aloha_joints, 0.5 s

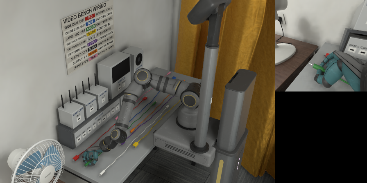R joints -7 75 50 103 28 -46 -14, 404 424 15, -1 61 -79, 100 1 -1, 2, tips 15 28 90, 15 48 92, 6 38 53. Torso joints 589. Base. Camera -454 1312 1174, 46 -72 -52, -84 -54 0
[-0.130, 1.304, 0.874, 1.790, 0.493, -0.799, -0.252, 0.03, 0.015, 0.028, 0.090, 0.015, 0.048, 0.092, 0.006, 0.038, 0.053, 0.589, 0.000, 0.000, 0.000]

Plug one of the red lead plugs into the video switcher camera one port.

[-0.189, 1.365, 0.856, 1.705, 0.479, -0.797, -0.249, 0.00, 0.015, 0.032, 0.088, 0.016, 0.043, 0.090, 0.006, 0.038, 0.052, 0.589, 0.000, 0.000, 0.000]
